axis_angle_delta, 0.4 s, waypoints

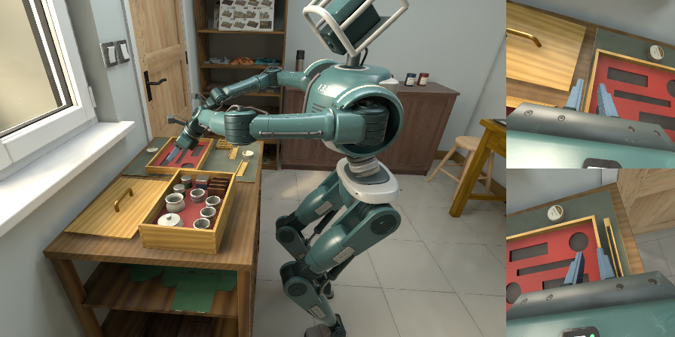R 607 -364 96, 63 -6 -77, -10 -100 0, 24. L 630 -74 100, 63 -6 -77, -10 -100 0, 26. Base. Camera 338 880 578, -2 -87 -49, -100 1 1

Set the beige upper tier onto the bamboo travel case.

right position: 0.7 -1.8 -1.4; rotation: -0.37 -0.88 -0.30 0.3
left position: 1.0 -1.2 -1.6; rotation: -0.08 -0.89 -0.45 0.3
base: 0.0 0.0 0.0
